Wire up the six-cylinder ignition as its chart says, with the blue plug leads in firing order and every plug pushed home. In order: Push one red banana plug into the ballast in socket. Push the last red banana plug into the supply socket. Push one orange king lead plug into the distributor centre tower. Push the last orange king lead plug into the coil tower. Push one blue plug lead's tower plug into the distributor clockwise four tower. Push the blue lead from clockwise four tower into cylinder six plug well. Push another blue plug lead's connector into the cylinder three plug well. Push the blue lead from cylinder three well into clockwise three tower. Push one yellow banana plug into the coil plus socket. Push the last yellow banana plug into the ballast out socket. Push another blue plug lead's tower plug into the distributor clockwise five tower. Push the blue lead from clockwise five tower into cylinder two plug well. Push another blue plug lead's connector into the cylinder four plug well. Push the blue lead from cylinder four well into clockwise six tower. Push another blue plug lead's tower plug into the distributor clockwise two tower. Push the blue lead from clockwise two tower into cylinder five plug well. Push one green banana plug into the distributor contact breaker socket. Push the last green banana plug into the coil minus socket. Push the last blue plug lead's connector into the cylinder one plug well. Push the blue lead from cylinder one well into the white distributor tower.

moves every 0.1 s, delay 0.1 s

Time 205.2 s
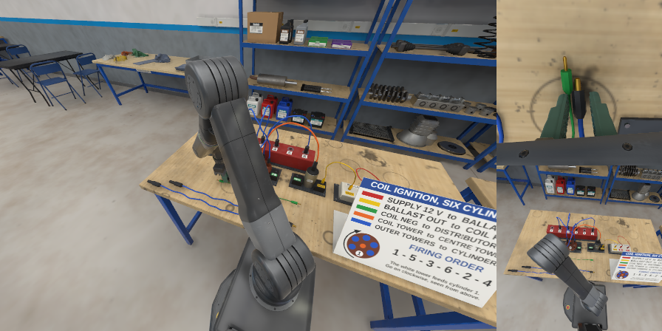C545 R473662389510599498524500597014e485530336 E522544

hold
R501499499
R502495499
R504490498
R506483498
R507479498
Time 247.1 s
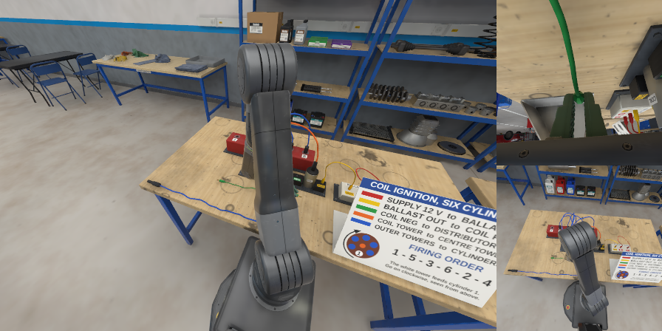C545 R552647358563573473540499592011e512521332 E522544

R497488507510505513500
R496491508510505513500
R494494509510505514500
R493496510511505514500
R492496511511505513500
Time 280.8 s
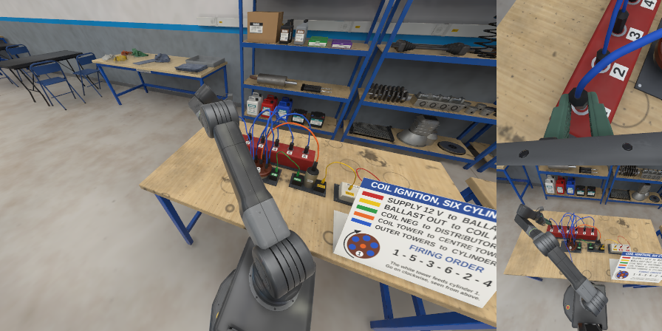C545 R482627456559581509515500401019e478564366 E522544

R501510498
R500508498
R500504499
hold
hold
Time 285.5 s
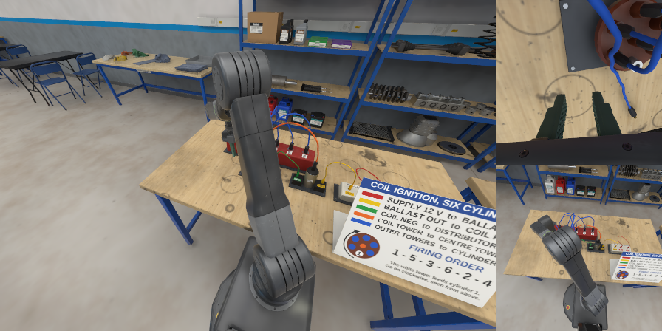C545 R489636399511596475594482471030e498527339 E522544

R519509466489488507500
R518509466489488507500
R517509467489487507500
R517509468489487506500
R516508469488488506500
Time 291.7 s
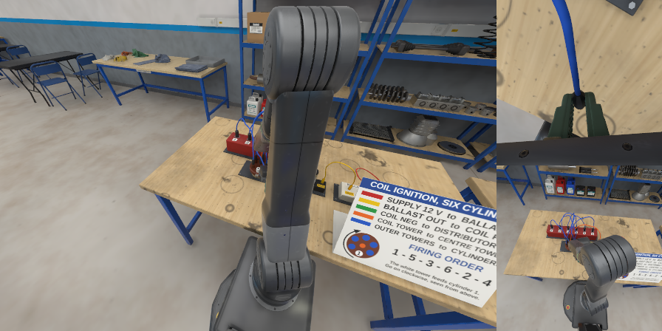C545 R524647359485598491597517519014e520513313 E522544

R517500513518500505500
R514500516518500504500
R511499518518500502500
R507498520519500500500
R504497522519500500500
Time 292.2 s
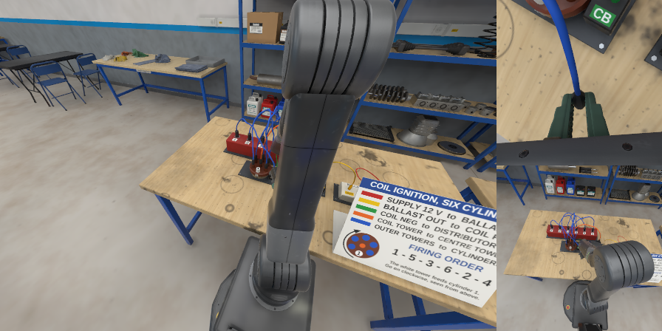C545 R531647368479595524596515525014e524511309 E522544

R499496523519500499500
R495495524519500499500
R492494522517499499500
R491493521515498500500
R489493519513498500500
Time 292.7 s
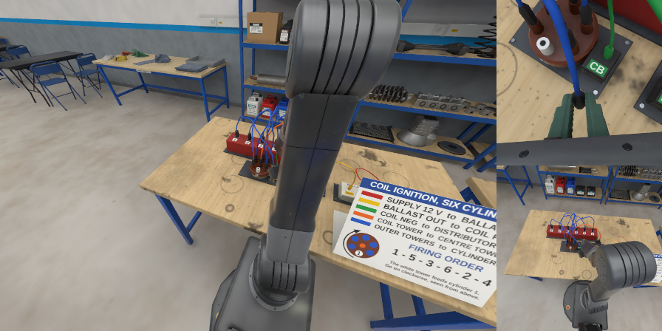C545 R528644380479582553595505530014e526512309 E522544

R488493517512499501500
R486493516511499502500
R485492516511498502500
R483492516511498502500
R482491515510499503500
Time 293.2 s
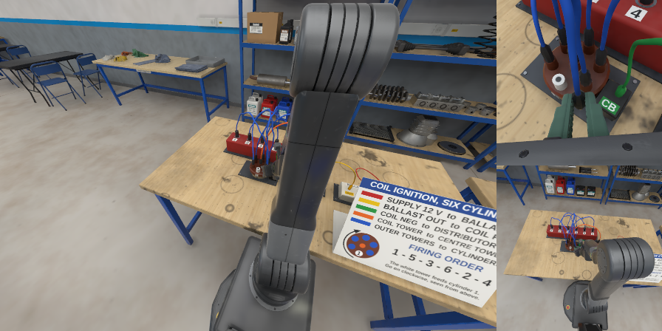C545 R520641390477569568595500532014e528513313 E522544

R480490515507500502500
R479490514
R485494508501499501500
R494497502
hold
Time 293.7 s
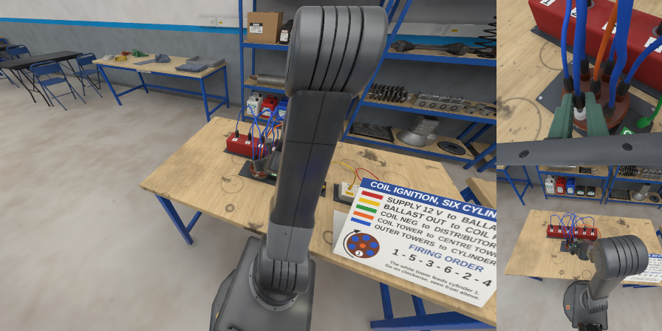C545 R512637395475564572595500532014e526513314 E522544

hold
hold
hold
R499505499501500500500
R499510500502500499500
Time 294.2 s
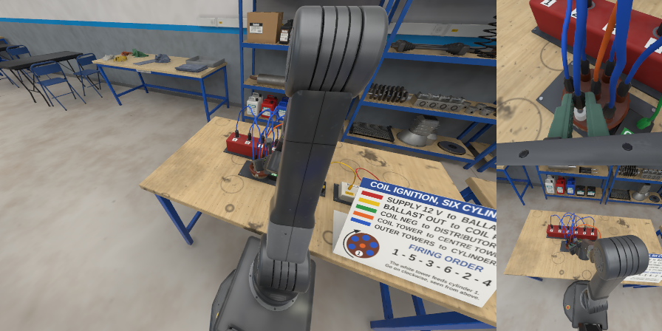C545 R512638395475564573595500532014e527513316 E522544

R500511500
R500509499
hold
R500502500
hold
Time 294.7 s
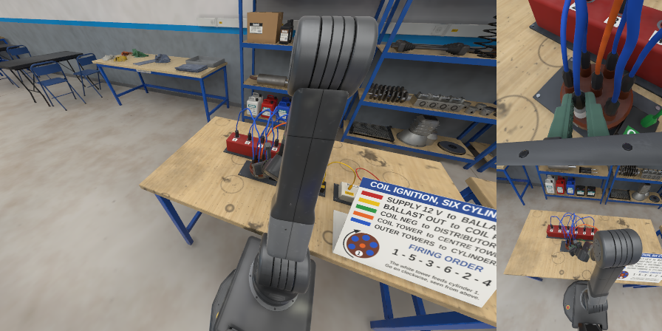C545 R512642395475563574595499532014e529516321 E522544

hold
R500505500
R500510500
R500513499
R500513499
R500511499
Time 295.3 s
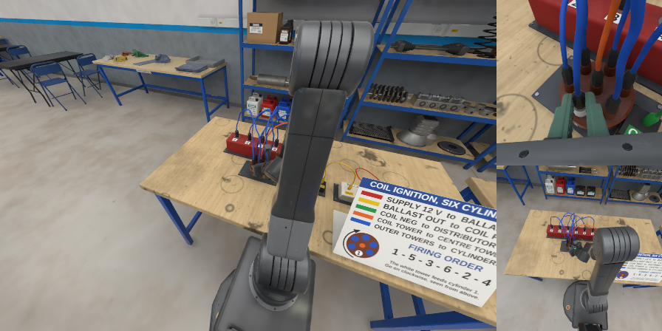C545 R512644395475562575595499532014e531518326 E522544

hold
hold
R500505499499500500500
R500501499500500500515
R500500499500500500508
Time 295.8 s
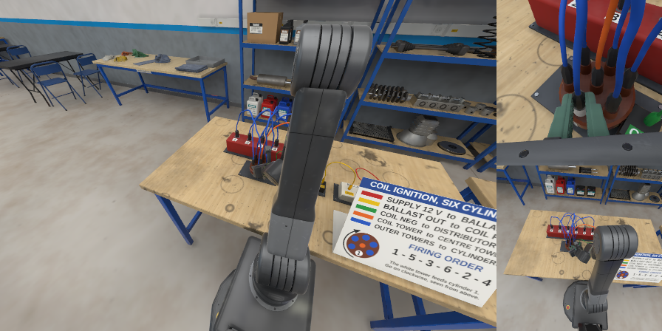C545 R512644395475561576595499532014e531518326 E522544

hold
hold
hold
hold
R502499498
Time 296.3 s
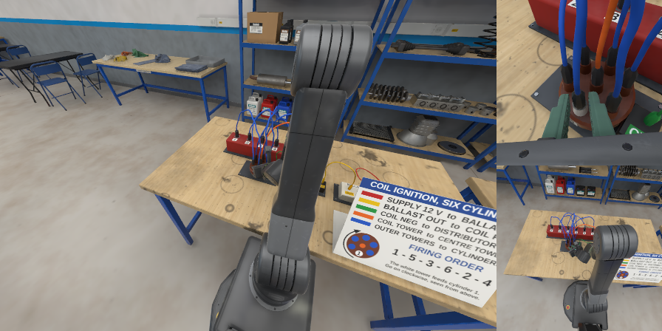C545 R512644395475561575595499532022e531518326 E522544

R510497491499501500500
R520494482498501500500
R528490474496502501500
R533487470496503501500
R534485469496503501500
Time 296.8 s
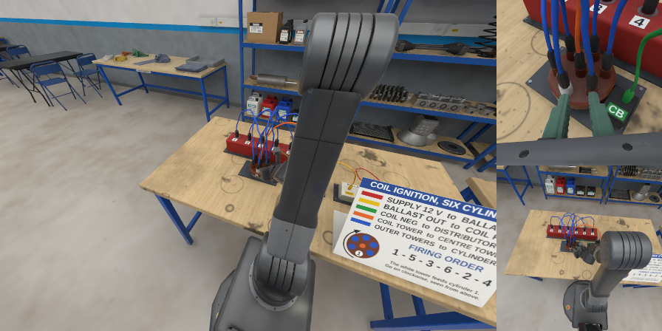C545 R523640385476564573595502530022e532513313 E522544

R533483470495503501500
R533481471495504500500
R534479473495505499509
R536478477495505497500
R537478481495504496500
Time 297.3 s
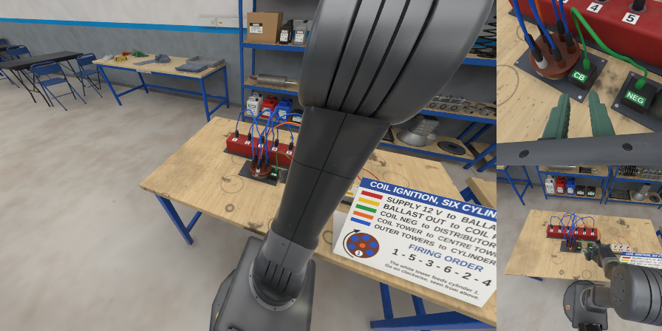C545 R542630370481570569597503523022e525508289 E522544

R535480483495504496500
R530484485496504497500
R518490491497502498500
hold
R501500501
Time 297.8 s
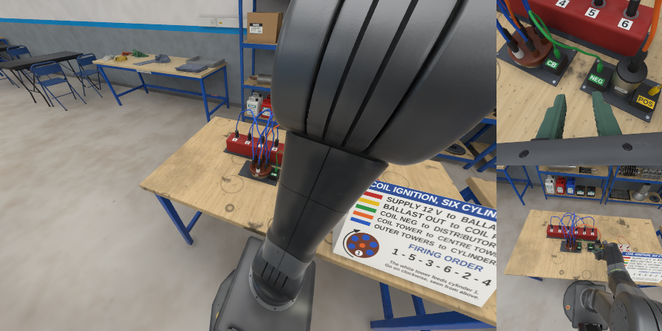C545 R555623364487575565598501519031e520508280 E522544

hold
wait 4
R499500501
hold
hold
hold
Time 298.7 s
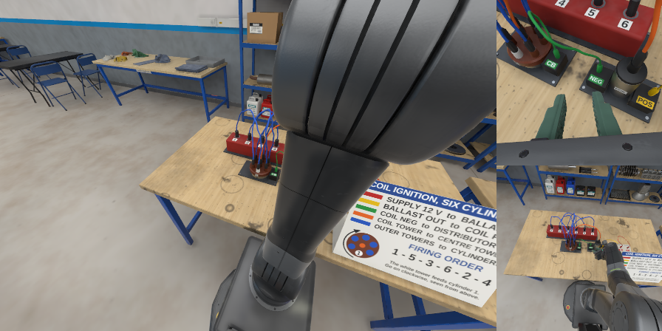C545 R555623365487575565598500519031e521508280 E522544

hold
hold
hold
hold
hold
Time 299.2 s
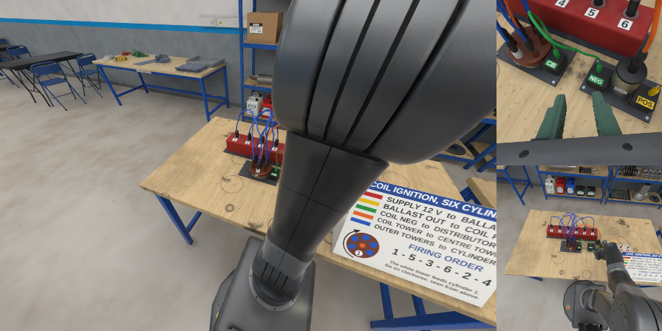C545 R555623365487575565598500519031e521508280 E522544

hold
hold
hold
hold
hold
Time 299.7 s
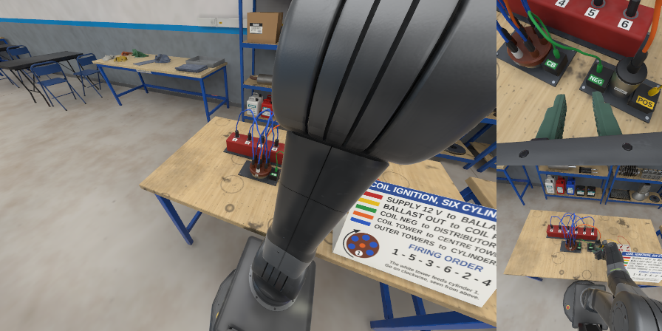C545 R555623365487575565598500519031e521508280 E522544

done
